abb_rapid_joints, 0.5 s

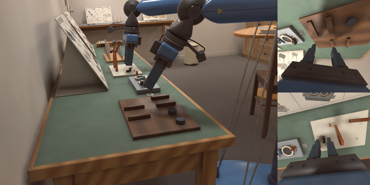R joints 13 14 73 2 -78 167, 536 -314 56, 14 0 -99, -1 -100 0, 24. L joints -15 3 86 6 -60 -12, 540 71 83, 45 -21 -87, 43 90 0, 52. Torso joints 815. Base. Camera 723 731 302, -20 -92 -35, -97 23 -4
T_ROB_R: MoveAbsJ [13.0,13.5,72.8,1.9,-78.5,167.2], vmax, fine, tool0;
T_ROB_R: g_MoveTo 24.1;
T_ROB_L: MoveAbsJ [-15.1,2.8,86.3,5.8,-59.6,-12.0], vmax, fine, tool0;
T_ROB_L: g_MoveTo 51.6;
Set_torso [815.1];
Set_base [0.0,0.0,0.0];

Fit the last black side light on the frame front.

T_ROB_R: MoveAbsJ [12.9,13.7,70.7,1.9,-76.5,166.6], vmax, fine, tool0;
Set_base [0.1,-0.1,0.0];
